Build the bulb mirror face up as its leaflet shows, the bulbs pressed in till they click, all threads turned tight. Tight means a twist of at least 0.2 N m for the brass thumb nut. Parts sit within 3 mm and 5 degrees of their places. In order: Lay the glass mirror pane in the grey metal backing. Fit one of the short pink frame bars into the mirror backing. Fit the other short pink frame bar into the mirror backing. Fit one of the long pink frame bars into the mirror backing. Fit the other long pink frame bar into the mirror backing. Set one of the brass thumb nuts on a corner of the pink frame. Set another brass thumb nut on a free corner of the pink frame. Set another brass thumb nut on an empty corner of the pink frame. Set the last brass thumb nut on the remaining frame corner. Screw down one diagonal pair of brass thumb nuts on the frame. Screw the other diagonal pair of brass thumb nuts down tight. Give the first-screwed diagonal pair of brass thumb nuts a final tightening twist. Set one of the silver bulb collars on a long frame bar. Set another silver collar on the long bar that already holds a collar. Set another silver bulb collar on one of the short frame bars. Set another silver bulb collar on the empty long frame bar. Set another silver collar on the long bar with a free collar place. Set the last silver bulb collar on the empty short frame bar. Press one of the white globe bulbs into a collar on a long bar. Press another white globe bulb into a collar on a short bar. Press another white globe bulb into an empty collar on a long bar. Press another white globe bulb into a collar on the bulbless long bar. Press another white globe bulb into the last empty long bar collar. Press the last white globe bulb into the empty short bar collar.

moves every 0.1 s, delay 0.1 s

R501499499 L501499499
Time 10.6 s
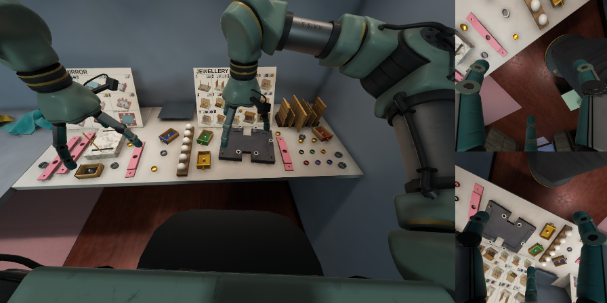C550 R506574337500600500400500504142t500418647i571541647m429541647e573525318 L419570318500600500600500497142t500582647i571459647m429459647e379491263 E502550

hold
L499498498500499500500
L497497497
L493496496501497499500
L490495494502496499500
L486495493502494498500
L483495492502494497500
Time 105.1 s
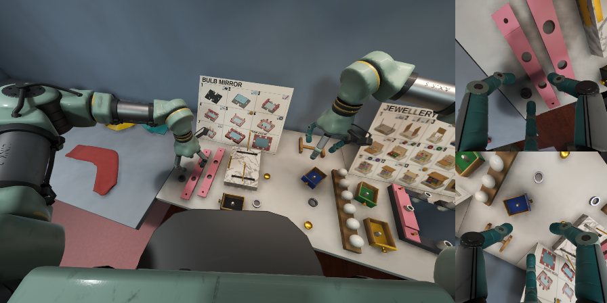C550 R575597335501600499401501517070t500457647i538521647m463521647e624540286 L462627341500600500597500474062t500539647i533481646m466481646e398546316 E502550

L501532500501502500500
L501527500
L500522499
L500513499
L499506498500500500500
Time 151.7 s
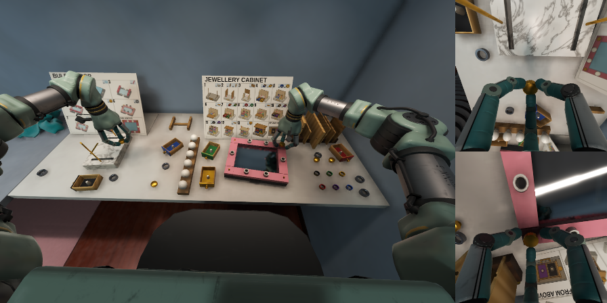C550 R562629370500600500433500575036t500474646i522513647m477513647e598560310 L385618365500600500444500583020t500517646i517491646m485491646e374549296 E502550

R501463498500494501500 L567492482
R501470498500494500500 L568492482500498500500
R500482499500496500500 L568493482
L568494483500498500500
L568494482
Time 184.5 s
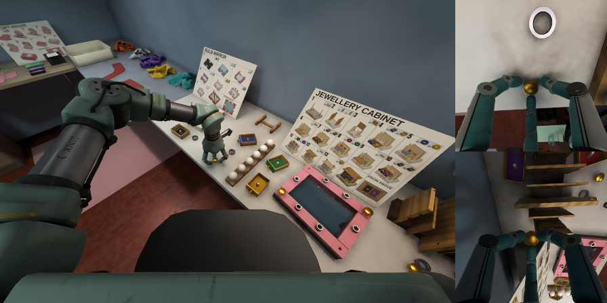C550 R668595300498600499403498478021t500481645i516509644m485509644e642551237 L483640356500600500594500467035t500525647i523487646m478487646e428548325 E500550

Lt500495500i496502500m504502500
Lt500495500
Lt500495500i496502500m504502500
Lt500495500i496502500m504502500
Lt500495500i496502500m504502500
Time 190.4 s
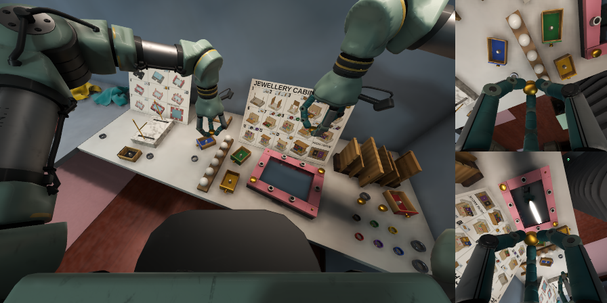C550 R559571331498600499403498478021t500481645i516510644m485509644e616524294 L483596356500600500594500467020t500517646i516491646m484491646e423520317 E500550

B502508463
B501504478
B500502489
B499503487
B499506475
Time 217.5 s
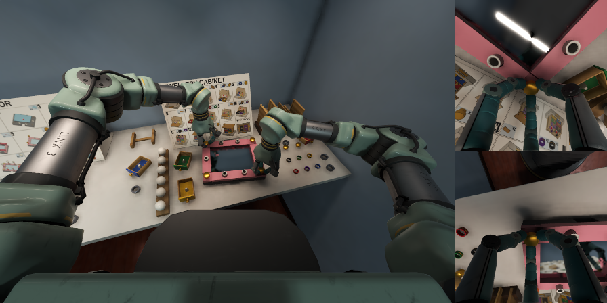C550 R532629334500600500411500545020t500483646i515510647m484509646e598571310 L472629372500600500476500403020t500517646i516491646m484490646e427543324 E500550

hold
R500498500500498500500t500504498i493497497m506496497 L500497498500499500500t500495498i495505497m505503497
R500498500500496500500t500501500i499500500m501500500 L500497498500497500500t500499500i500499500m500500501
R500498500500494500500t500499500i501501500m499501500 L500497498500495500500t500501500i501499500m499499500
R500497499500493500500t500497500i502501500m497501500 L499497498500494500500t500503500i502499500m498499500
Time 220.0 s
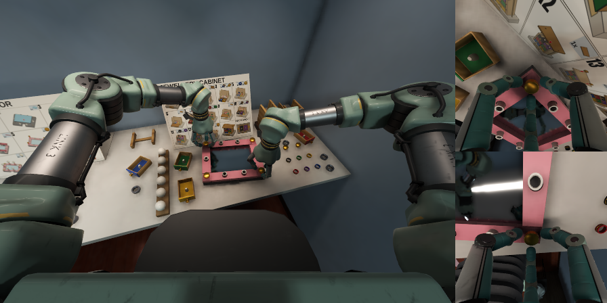C550 R532629334500600500597500474035t500475647i522513646m478512647e595545314 L472629372500600500496500600034t500525646i522488646m478487646e425545324 E500550

R500498499500428500500 L500499499500425500500
R500498499500427500500 L500498499500425500500
R500499498500427500500 L499498498500426500500
R499499499500427500500 L500498498500426500500
R500499499500427500500 L500499498500426500500
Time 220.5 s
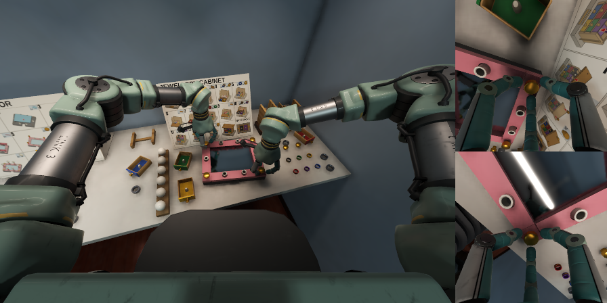C550 R532629334500600500567500575035t500475647i522513646m478512647e591537315 L472629372500600500408500538034t500525646i522488646m478487646e424547324 E500550

R500498499500427500500 L500499499500425500500e503504500
R500499499500427499500 L499499499500425500500
R499499499500427499500 L499499499500425500500
R499499498500439499500t500505500i497498500m505497500 L500499498500437500500t500495500i496502500m504502500
R500499499500459500500 L500500498500458500500
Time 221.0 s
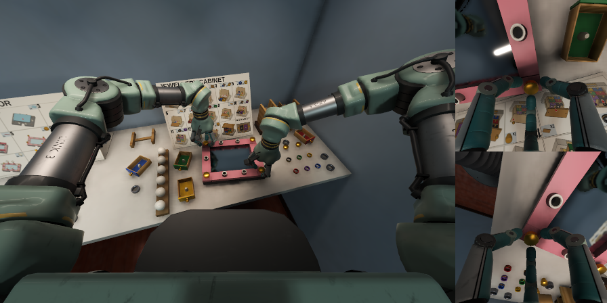C550 R532628334500600500482500598035t500475647i522513646m478512647e589532315 L472628372500600500414500449034t500525646i522488646m478487646e424547324 E500550

R500500498500479500500t500505500i497498500m505497500 L500500498500478500500t500495500m504502500
R500500499500491500500t500505500i496498500m505497500 L500500499500491500500t500495500i496502500m504502500
R500500499t500505500i497498500m503499500 Lt500495500m504502500
R500499499500500500500t500499500i496498500m500500499 L500499499500500500500t500498500i496502500m500501500
R499500499500514500500i496498500m500500499 L500499499500514499500i499500500m501501500
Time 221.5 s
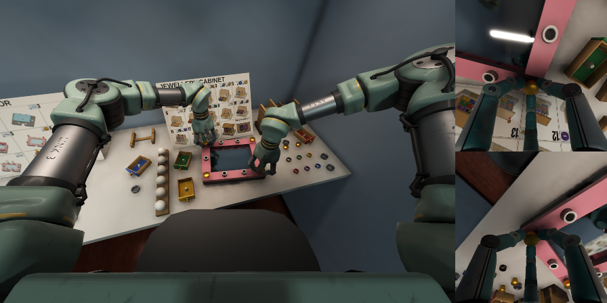C550 R532628334500600500447500585023t500481647i518510646m483510647e588531315 L472629372500600500439500420023t500519647i517490646m483490647e424548324 E500550

R499500499500536500500t500499499i496497500 L500499499500536499500t500495498i495503498m506504497
R500500499500557500500t500504499i498498499m505497499 L499499499500557500500t500491496i492505495m511506494
R500499499500569500500t500508497i494497496m509495496 L500499499501569500500t500490496i490507495m513506494
R501499499500574500500t500511496i490496494m513492494e506511500 L500499499501574500500t500491496
R501499499501575500500i488495494m513491493 L500498498500575500500t500490495i490507494m513506494
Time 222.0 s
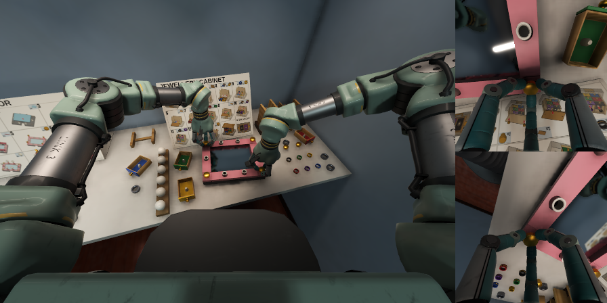C550 R532629334501600500494500600021t500482646i516507646m484511647e589533315 L472629372500600500409500458020t500518647i515491646m484491646e425547324 E500550

R500498499501575500500 L500498498500575500500
R500498499501575500500 L501498498500575500500
R500498498501576501500i487497494 L501498498500575500500
R500498498501576501500 L501498498500576500500
R500498498501576500500 L500498498500576500500
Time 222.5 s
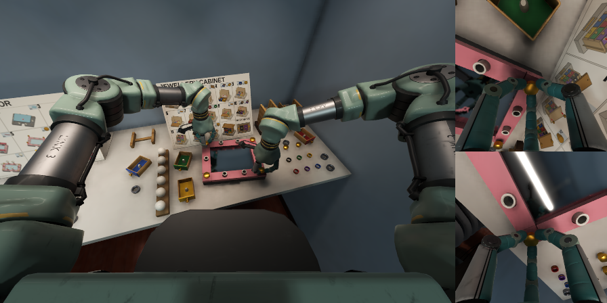C550 R532629334501600500583499556019t500483646i516507646m485511647e592538315 L472629372500600500418500557020t500518646i515491646m484491646e425546324 E500550

R500498498500575500500 L500498498500576500500
R500498498500575500500 L500498497500575499500
R500498498500575500500 L500498497500575499500
R500498498501575500500 L500498497500575499500
R499498497501576500500 L500498497501576500500
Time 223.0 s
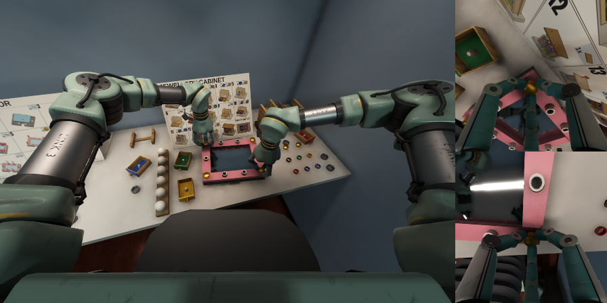C550 R532629334500600500585500448019t500483646i516507646m485511647e595547314 L472629372500600500518500598020t500518646i516492646m484491646e425545324 E500550

R499498497501576500500 L500498497501576500500
R499498498500576500500i487498494m511490493 L500498497500576500500
R499498498500575500500 L499498498500575500500
R499498498500575500500e503517498 L499498498500575500500
R499498498501575500500 L499498498500575500500
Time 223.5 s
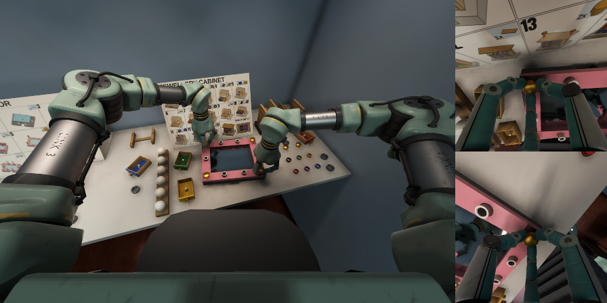C550 R532629334500600500508500400019t500483646i516507646m485510646e597553313 L472629372500600500590500544020t500518646i516491646m485491646e426544324 E500550

R498498498501575500500 L499498498500576500500
R498498498501575500500 L499498498500576500500
R498498499500575500500 L499498498500576500500
R499498499500575500500 L499498498500575499500
R499498499500576500500 L499498498500575499500
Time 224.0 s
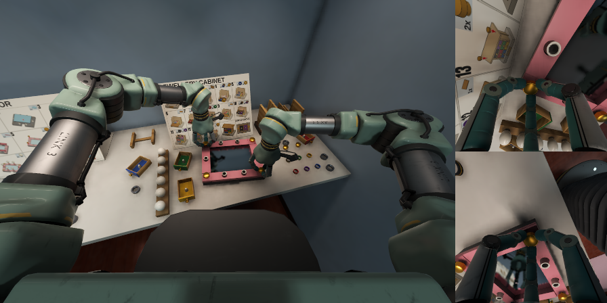C550 R532629334501600500419501442019t500483646i515507646m484510646e598561312 L472630372500600500583500444020t500518646i516491646m485491646e426543324 E500550

R499498499501576500500 L499498499500575499500
R499498499501576500500 L499498499501576500500
R499498500501563500500 L500498499501563500500
R499498500500541500500i488498495m512491493 L500498498501541500500
hold
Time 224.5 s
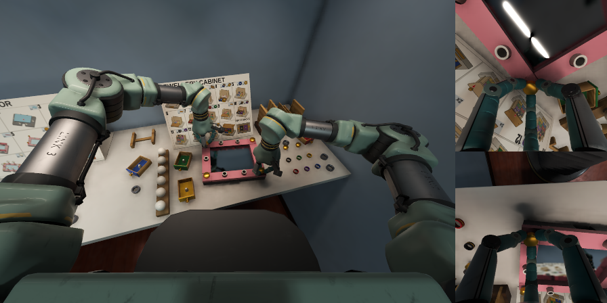C550 R532630334501600500411500546019t500483646i515508646m484510646e598571310 L472630372500600500489500401020t500517646i516491646m485491646e426543324 E500550

Ri490499496m511492494
Rt501510495i488498495m512491493
hold
Rt500507497i491498497m510493496 Lt500493497i492505496m509505496
R500498499501497500500t500502499i497499499m503498499 L500498499500498500500t500498499i497502499m503502499
R500498499501495500500t500499500i501500500m499500500 L500497499500496500500t500501500i501500500m499500500
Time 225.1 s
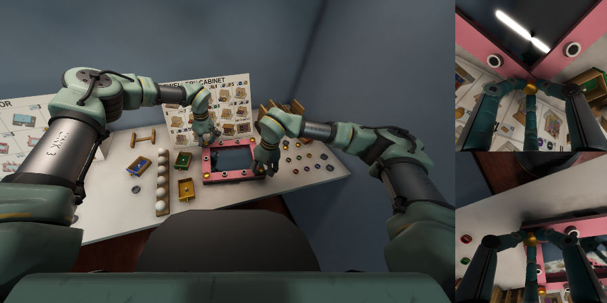C550 R532630334501600500417501555020t500483646i515508646m484510646e597571310 L472630372500600500480500402020t500517646i516491646m484491646e426543324 E500550

R500497499501494500500t500498500i502501500m498501500 L500497499500495500500t500502500i502499500m499499500
R500497499500490500500t500497500i503502500m497501500 L500497499500491500500t500503500i503498500m498498500
R500497499500473500500t500496500i503503500m496502500 L499497498500473500500t500504500i504498500m497498500
R500498499499452500500t500495500i504503500 L499498498500453500500t500505500i504498500m496498499
R499498499500436500500i503503500m497501500 L499498498500436500500m497499500
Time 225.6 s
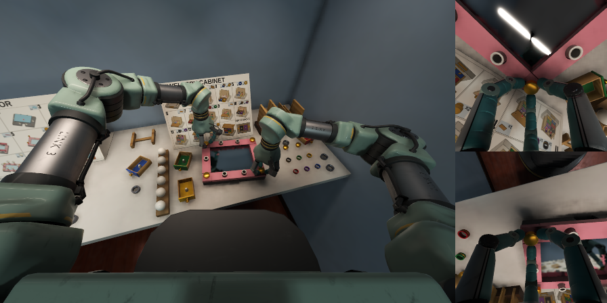C550 R532629334500600500411500545027t500479646i519509646m481512647e598570310 L472629372500600500491500400027t500521646i519489646m481489647e427543324 E500550

R499499499499429500500 L499499499500429500500i502499500m498499500
R499499499500427500500e499475505 L499499499500427500500
R500499499500426500500 L499499499500426500500
R500498499500426500500 L500498498500426500500
R500498498500426500500 L500498498500426500500
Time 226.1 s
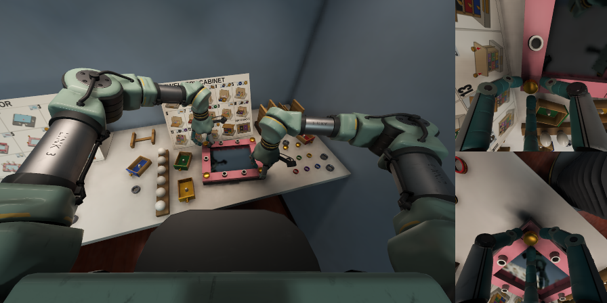C550 R532629335500600500411500454034t500475646i522512646m478513647e598561312 L472629372500600500574500433034t500525646i522488646m478487647e426543324 E500550

R499498499500426500500 L500498498500426500500e502502500
R499498499500426500500 L499499499500426500500
R499499499500426499500 L499499499500426500500
R500499499500426499500 L499499499500426500500
R500499499500426499500 L500499498500426500500
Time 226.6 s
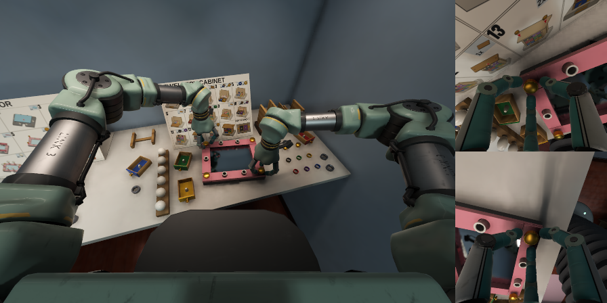C550 R532629334500600500493500400034t500475646i522512646m478513647e597553313 L472629372500600500596500529034t500525646i522488646m478487647e426544324 E500550

R500498499500426500500 L499499498500426500500
R500498499500426500500 L500498498500426500500
R500498498499426500500 L500498499500426500500
R500499498500426500500 L500498499500426500500
R500498499500426500500 L499499499500426500500
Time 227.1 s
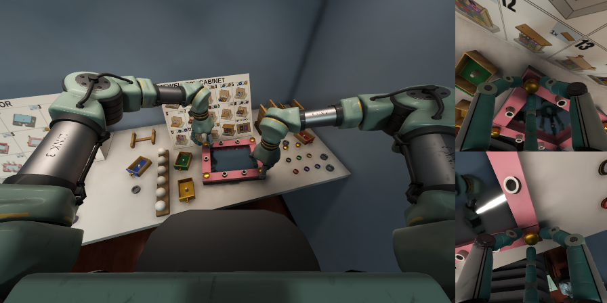C550 R532629334500600500581500442034t500475646i522512646m478513647e595546314 L472629372500600500526500597034t500525646i522488646m478487647e425545324 E500550

R499499499500426500500 L499499498500426500500
R499498499500426500500 L500499498500426500500e503504501
R499499499500426499500 L500499498500426500500
R500499499500426500500 L500499499500426500500
R500498499500426500500 L500498499500426500500
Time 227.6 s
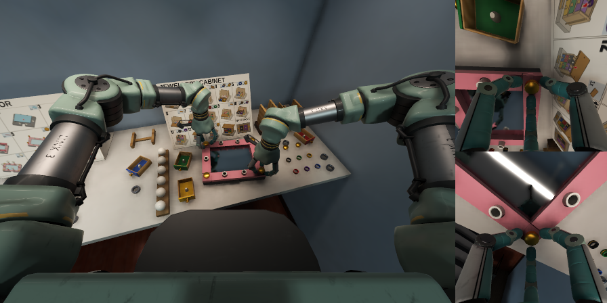C550 R532629334500600500587500549034t500475646i522512646m478513647e592538315 L472629372500600500424500565034t500525646i522488646m478487647e425546324 E500550

R500498499500426500500 L499498499500425500500
R500498499500426499500 L499498499500425500500
R500499499500426499500 L499499498500426500500
R500499499499426499500 L500499498499426500500
R500499499499430500500t500504500i497499500m504497499 L500499498499430500500t500496500i497501500m503502500
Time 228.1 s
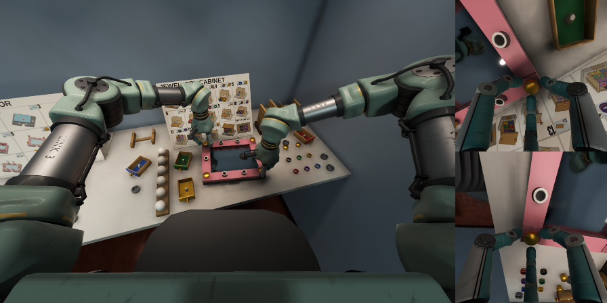C550 R532629334500600501504499600034t500475646i522512646m478513647e589533315 L472629372500600500405500468034t500525646i522488646m478487647e424548324 E500550

R499500499500448500500t500505500i496498500m505497499 L500500499500448500500t500495500m504503500
R500500499500469500500t500505500m505497500 L500500499500469500500i497502500m504503500
R500500498500486500500t500505500i496498500m504498500 L500500499500486500500t500495500i497502500m504502500
R500500499t500502500i496498500m504498500 L500499499500494500500t500495500i497502500m505502500
Rt500499500i496498500m500501500 L500499498500498500500t500495500i497502500m501500500
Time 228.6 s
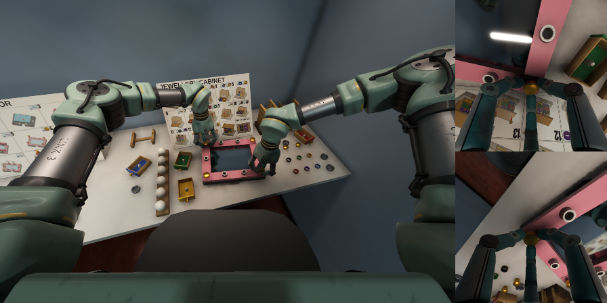C550 R532629334500600500450500586024t500480647i518510646m483510647e588531315 L472629372500600500437500422025t500520646i519489646m482490647e424549324 E500550

R499500499500505500500i496498500 L500499498501504500500t500501500i496502501
R499499499500524500500t500505498i497498498m505497497e500503501 L500499498501525500500t500497499i498501499m504503498
R500499499500547500500t500509497i493496496m510494496 L500499499500547500500t500494497i494503497m510506496
R500499499500564500500t500506498i496498497m508496497 L499499499500565500500t500492497i493504496m512506495
R500499499501572500500t500506498i493498497m507495497 L500499499500572500500
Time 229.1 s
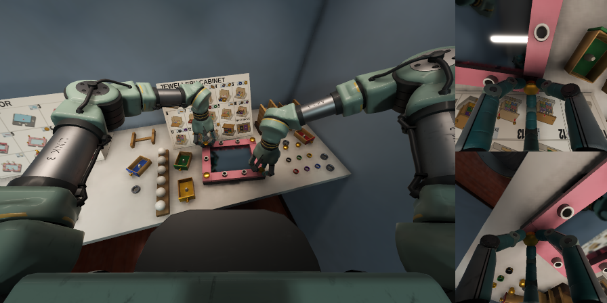C550 R532629334500600500475500597021t500481646i516508646m484510646e589533316 L472629372500600500418500442021t500517647i516490646m483491647e424548324 E500550

R500499499501574500500t500507497i492497496m508494496 L500499499500574500500t500492497i493505496
R500499499501575500500i490497496m509493495 L500499498500575500500t500491496i492505495m512506494
R500499499500576500500t500508497i489496495m510492495 L500499498500576500500i490506495m513507494
R500498499500576500500t500509496i488495494m511491494 L500498498500576500500t500490495m514507493
R500498498500576500500i487495494m512491494 L501498498500576500500
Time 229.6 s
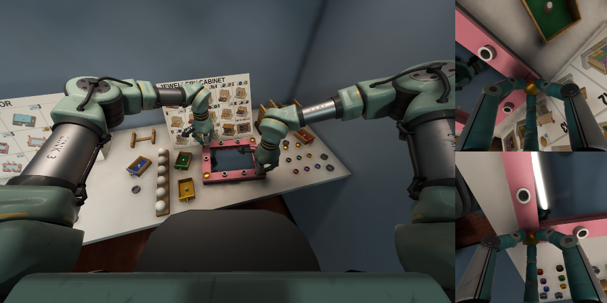C550 R532629334500600500562500579020t500482646i515508646m484510646e591537315 L472629372500600500405500530020t500517647i516491646m484491647e425547324 E500550

R500498498501575500500t500509496 L501498498500575500500
R500498498501575500500i487496494 L501498498500575500500
R500498498501575500500 L500498498500575500500
R500498498501576500500e504515499 L500498497500576500500
R500499498501576500500 L500498497500576500500
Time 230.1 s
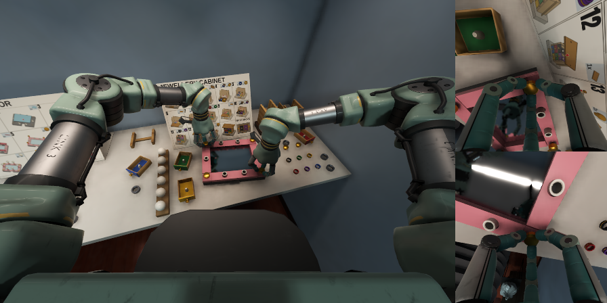C550 R532629334500600500599500486020t500482646i516508646m485510646e594544314 L472629372500600500478500597020t500517646i516492646m484491647e425545324 E500550

R500498498500576500500 L500498497500576500500
R499498498500575500500 L500498497500575500500
R499498498500575500500 L500498497500575500500
R499498498501575500500 L500498497500575500500
R499498498501575500500 L500498497500575500500
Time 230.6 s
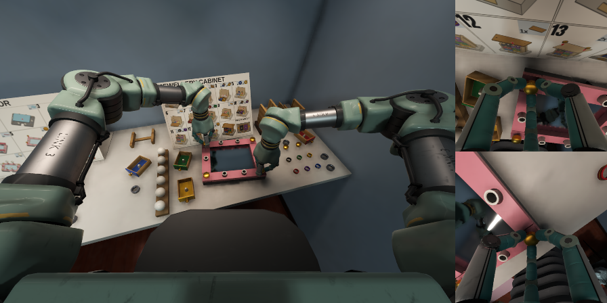C550 R532629334500600500528500404020t500482646i516508646m485510646e596551313 L472629372500600500580500561020t500517646i516492646m484491646e426544324 E500550

R499498498501575500500 L499498497500576500500
R499498498500576500500i487497494m511490493 L499498497500576500500
R499498498500576500500 L499498498500576500500i488504494m512508494
R499498498500576500500 L499498498500575500500
R499498499501575500500 L499498498500575500500
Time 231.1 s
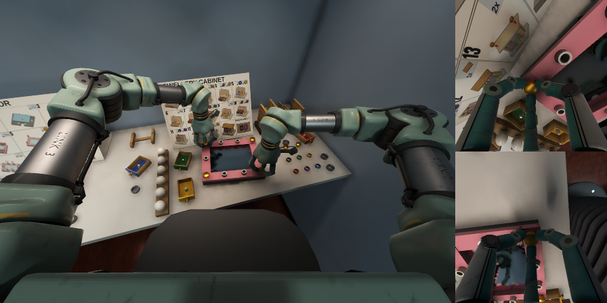C550 R532629334500600500439500421020t500482646i515508646m484509646e597558312 L472629372500600500596500471020t500517646i516491646m485491646e426543324 E500550

R499498499501575500500e500519497 L499498498500575500500
R499498499501575500500 L499498498500575500500
R499498499500575500500 L499498498500575500500
R499498499500572500500 L499498498500572500500i490506495
R499498499500553500500t501510496i488497495m512492494 L499498498500553500500
